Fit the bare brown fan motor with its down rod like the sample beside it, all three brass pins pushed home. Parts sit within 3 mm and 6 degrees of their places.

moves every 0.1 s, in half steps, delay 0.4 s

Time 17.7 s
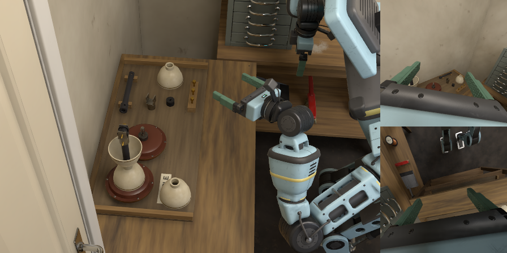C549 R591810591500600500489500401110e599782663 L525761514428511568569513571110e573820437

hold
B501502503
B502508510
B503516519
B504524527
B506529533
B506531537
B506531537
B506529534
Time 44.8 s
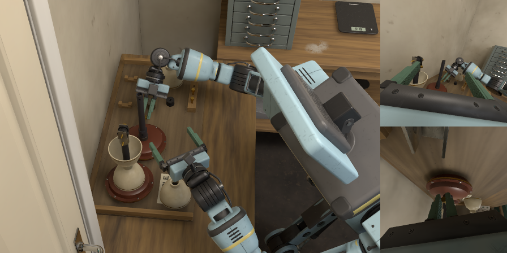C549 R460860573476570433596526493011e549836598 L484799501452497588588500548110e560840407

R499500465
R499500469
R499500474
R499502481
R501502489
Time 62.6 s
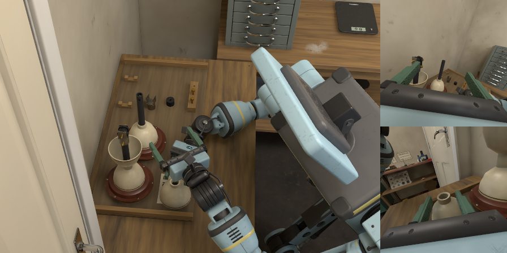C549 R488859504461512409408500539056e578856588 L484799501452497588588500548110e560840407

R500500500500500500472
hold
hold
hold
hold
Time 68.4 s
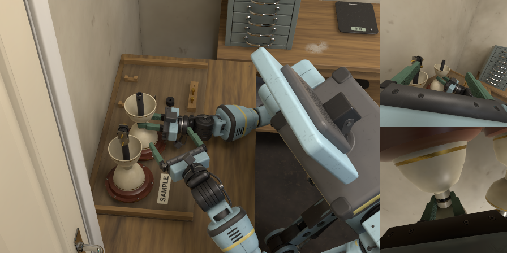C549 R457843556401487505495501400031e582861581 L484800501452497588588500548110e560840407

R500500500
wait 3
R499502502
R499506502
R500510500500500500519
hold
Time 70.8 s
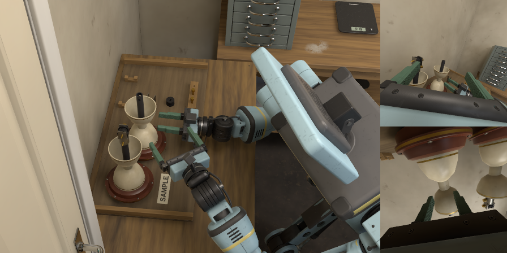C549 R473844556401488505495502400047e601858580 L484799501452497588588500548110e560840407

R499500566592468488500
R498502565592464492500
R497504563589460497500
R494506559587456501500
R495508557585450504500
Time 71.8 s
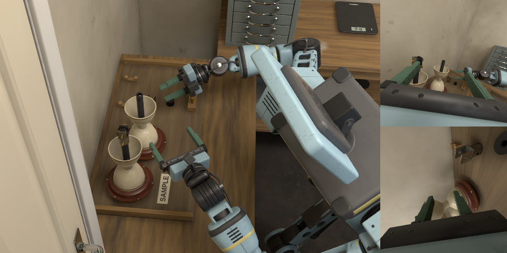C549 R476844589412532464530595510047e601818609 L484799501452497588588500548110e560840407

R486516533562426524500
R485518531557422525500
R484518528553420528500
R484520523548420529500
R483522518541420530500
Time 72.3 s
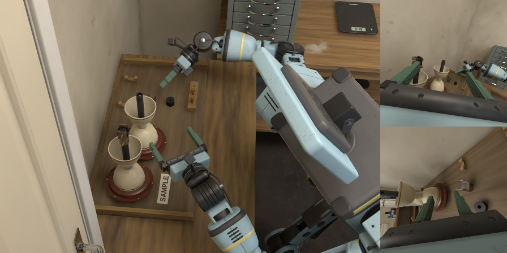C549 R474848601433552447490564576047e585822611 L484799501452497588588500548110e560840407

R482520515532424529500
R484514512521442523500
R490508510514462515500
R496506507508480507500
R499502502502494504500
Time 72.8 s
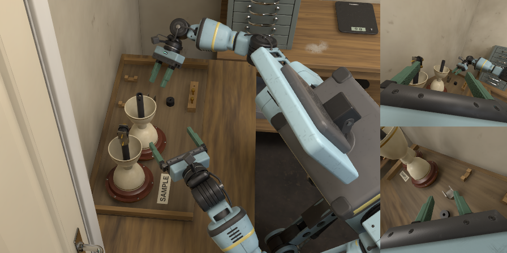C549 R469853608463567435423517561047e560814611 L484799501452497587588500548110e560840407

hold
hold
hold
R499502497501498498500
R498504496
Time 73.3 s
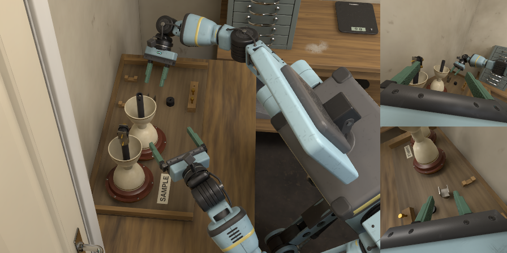C549 R467855610476570433406500534047e547806609 L484799501452497588588500548110e560840407

R496510491501498498500
R494522483
R492530477
R491536474e497498498
R491536474
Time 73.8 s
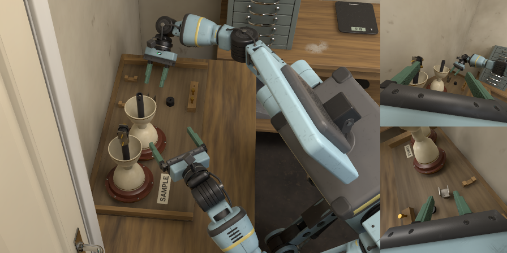C549 R467855610476571433406500534047e546805609 L484799501452497588588500548110e560840407

R490534476
R492524482
R495514488
R498508495
hold
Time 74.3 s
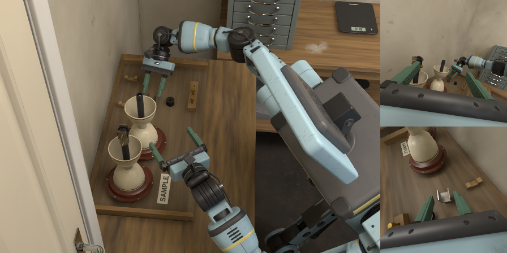C549 R465863604477571434406501533047e545805608 L484800501452497588588500548110e560840407

hold
R500500500500500500460
R500500500500500500460
R500500500500500500460
R500500500500500500469
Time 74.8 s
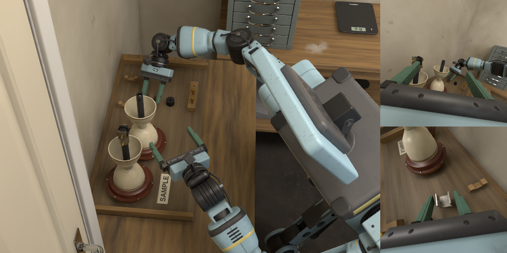C549 R464867601477571434406500533047e544806608 L484799501452497588588500548110e560840407

hold
hold
R502484501
R503468499500502500500
R504462498501506498500
R506464497502512497500
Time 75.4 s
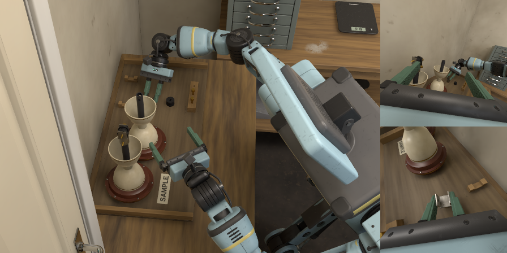C549 R463867601477571434406500533029e544806608 L484799501452497588588500548110e560840407

R507466499504514498500
R508462498503516499500e541528509
R512440491504524498500e553538507
R518420485507534495500e560534508
R518412480507542495500
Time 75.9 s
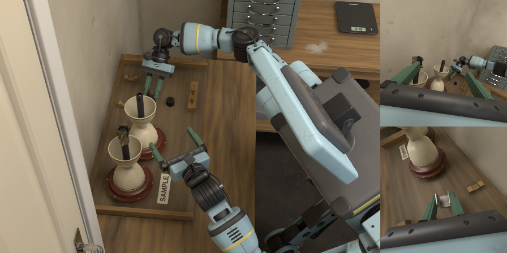C549 R464860600475572436407502538029e550807610 L484799501452497588588500548110e560840407

R516412472506544497500
R512412463504544498500
R510418458503544499500
R507420451502544501500
R505424443500542500500
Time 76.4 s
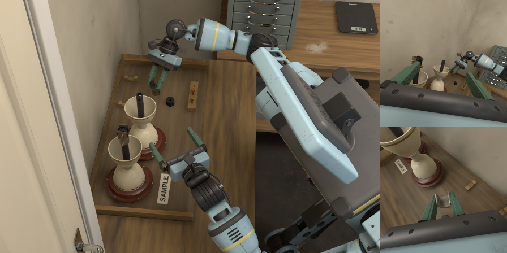C549 R468843598462577449421501561029e564814612 L484800501452497588588500548110e560840407

R501428436499542502500
R500430431500544504500
R498432426499544506500
R495436419498544508500
R492442417497540510500
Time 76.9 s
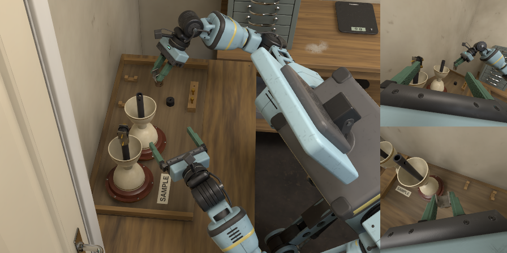C549 R471821586445578471452499588029e569813613 L484799501452497588588500548110e560840407

R490448421497536510500
R492462438496528507500
R495478460497518505500
R498490483
R498496495
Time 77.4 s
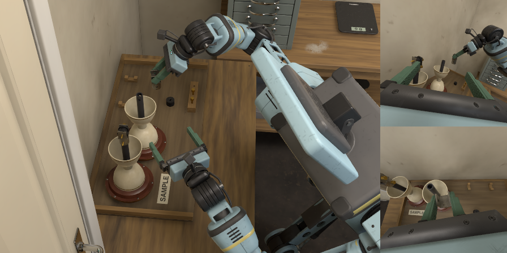C549 R470803565433574496491498600029e555802612 L484799501452497588588500548110e560840407

hold
hold
hold
R490500501
R478500502502502501500
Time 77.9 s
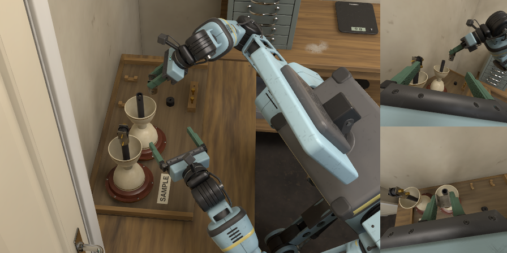C549 R468797555430571504505499600029e545794609 L484799501452497588588500548110e560840407

R465504501504502500500
R457508499506500501500
R461512501506500501500
R469512501
R486512501
R496512500
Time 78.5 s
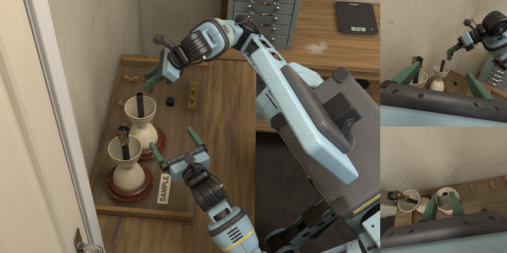C549 R464797556430571506506498600029e543792608 L484799501452497588588500548110e560840407

R502514501
R502516501
R501516503
R500516504
R501518503497500501500
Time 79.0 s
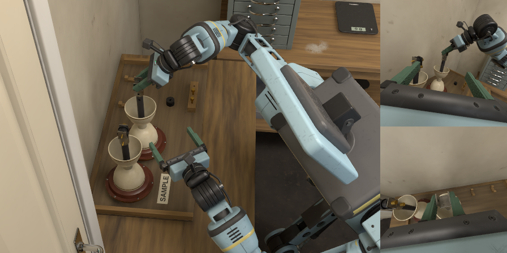C549 R457801556430571508506495600029e541791607 L484799501452497588588500548110e560840407

R500520500496500500500
R500518500493500501500
R500516500493500501500
hold
hold
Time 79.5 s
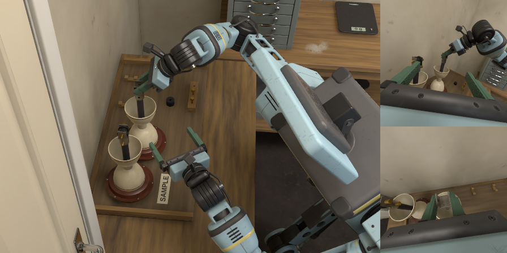C549 R457805556429570508506495600029e543793608 L484799501452497588588500548110e560840407

R500502500
hold
R500502500500500500518
hold
hold
hold
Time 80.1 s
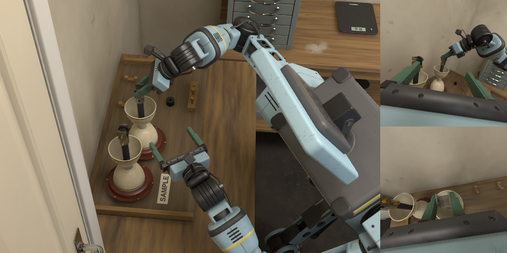C549 R457808556429570504506500600029e545795609 L484799501452497588588500548110e560840407

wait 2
R505494498
R514486499
R526474499
R535464499500500500484
R539464499
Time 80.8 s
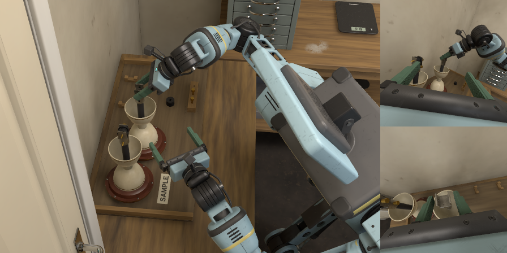C549 R457809556429570504506500600047e545795609 L484799501452497588588500548110e560840407

R539472504
R538498514e526514510
R539526529e548530516
R543552545
R550572558
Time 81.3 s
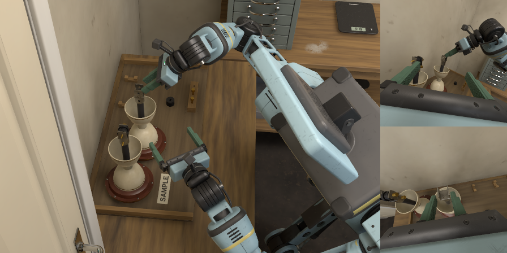C549 R464802556429570504506500600033e546795609 L484799501452497588588500548110e560840407

R552580562
R554580563
R554580563e624560488
R552580562e625550479
R555582561
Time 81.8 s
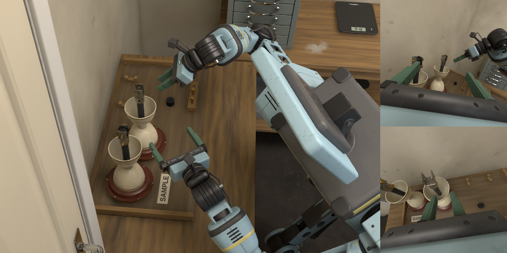C549 R476810565429570504506500600031e562807613 L484800501452497588588500548110e560840407

R554580563
R552580562
R552580562
R551576561
R547570554e568504458
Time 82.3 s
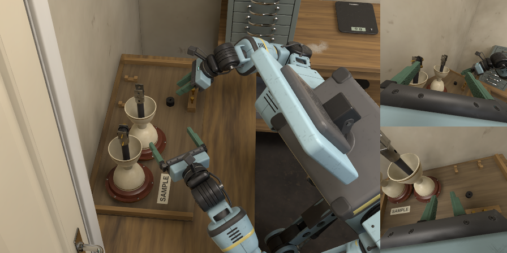C549 R491833582429570504506500600031e596823609 L484800501452497588588500548110e560840407

R535552540
R520532525
R509514512
R502504504
hold
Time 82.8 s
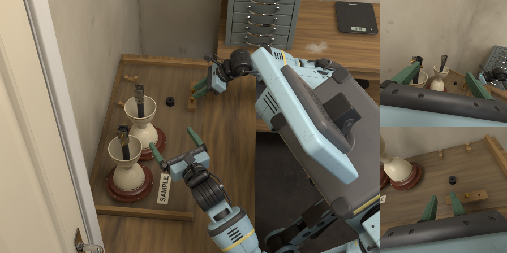C549 R504852597429571504506500600031e620829595 L484799501452497588588500548110e560840407

hold
hold
R497500501
R494502503
R486510504
R480520503
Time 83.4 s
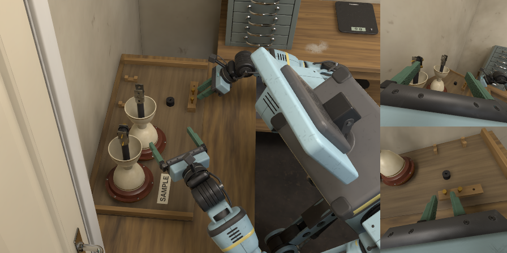C549 R508858602429571504506500600031e624829593 L484799501452497588588500548110e560840407

R474526501
R471528502
R478522502
R487514502
R494506499
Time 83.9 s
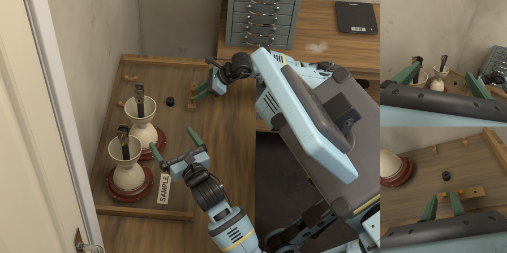C549 R505861603429571504506500600031e621831594 L484799501452497588588500548110e560840407

R498502499
hold
R500500500500500500468
hold
hold
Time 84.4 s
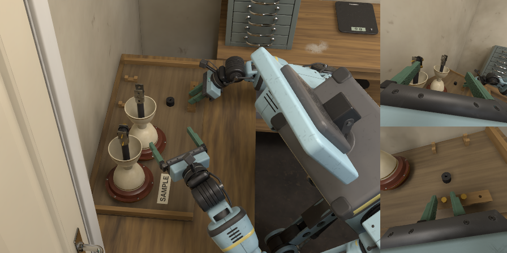C549 R501865603429571504506500600031e616834595 L484799501452497588588500548110e560840407

hold
hold
hold
R500486500
R500470500
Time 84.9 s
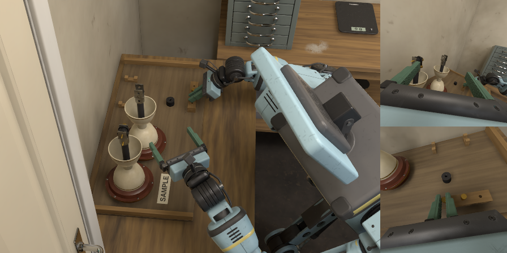C549 R501865603429571504506500600011e616834595 L484799501452497588588500548110e560840407

R500452500498500499500
R497442498494502499500
R485446489481508496500
R472452480464514491500e452484532
R455448470443524484500e425480543
R443438463428530477500
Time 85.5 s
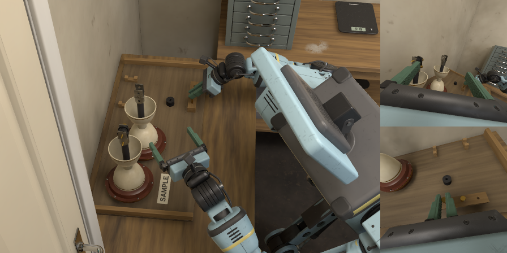C549 R501859603430571504506500600011e616832597 L484799501452497588588500548110e560840407

R439432458425536469500
R438428456425538462500
R438428456428538457500
R439428458430538453500
R439428458436538447500
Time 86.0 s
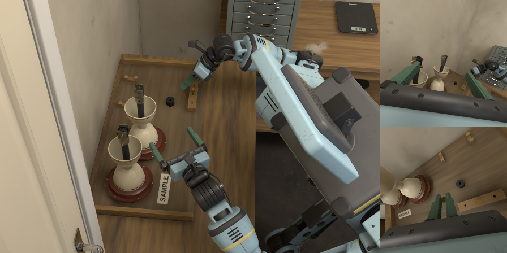C549 R491844597437576485525539589011e599827606 L484799501452497588588500548110e560840407

R440426457438538442500
R443428459447536440500
R447434463453530441500
R460452473466522455500
R475470483481514473500
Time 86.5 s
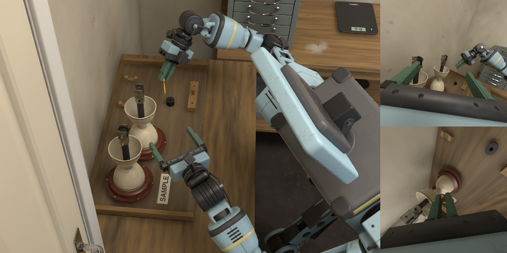C549 R474824585458576451571561534011e568813613 L484799501452497587588500548110e560840407

R490486494492506486500 L502500501
hold
hold
hold
R500500500500502500500
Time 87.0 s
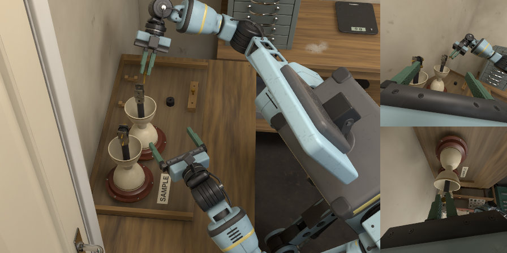C549 R463809577476569432595530497011e548798610 L484800501452497587588500548110e560840407

hold
hold
R497508501
R496520500
R495532497
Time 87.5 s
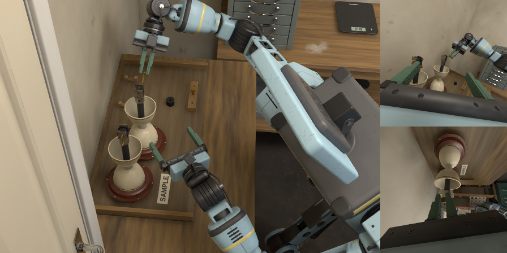C549 R462808576478568431596526494011e547797610 L484800501452497588588500548110e560840407

R492538493
R493532489
R495520488
R498510487
R499504486
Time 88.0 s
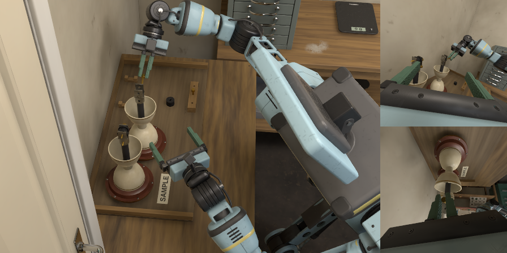C549 R461813576477568431596526494011e547798610 L484800501452497588588500548110e560840407

R500500484500498500500
R498498483
R497498480
R500500479
R501500478
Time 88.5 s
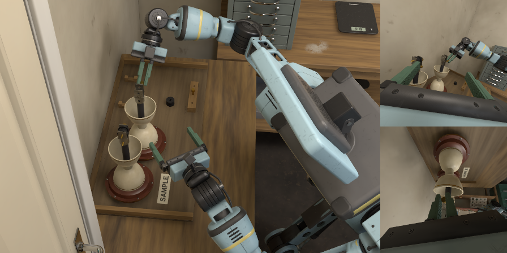C549 R460817572478569431596526494011e547798610 L484800501452497588588500548110e560840407

R498500478
R498500476
R499500477
R499500481
R500500488
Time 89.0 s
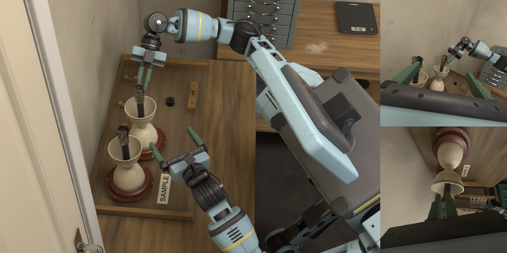C549 R460817567478569431596526495011e547798610 L484800501452497588588500548110e560840407

R498500495
R499500497
hold
hold
R500500500500500500521
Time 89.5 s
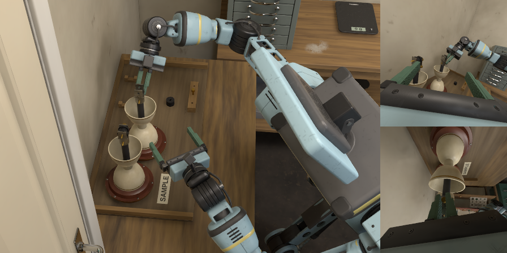C549 R459817562478569431596526495011e546797609 L484800501452497588588500548110e560840407

hold
hold
hold
hold
hold
R502496508
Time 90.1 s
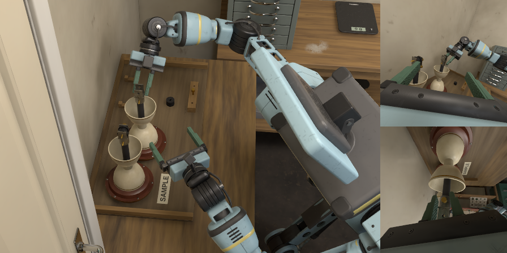C549 R459817562478569431596526495028e546797609 L484800501452497588588500548110e560840407

R504490518500500500515
R506484533
R508484546502500501500
R512496548507496511500
R518514545515490522500e533518512
R530544545530480540500
R539568549544472557500
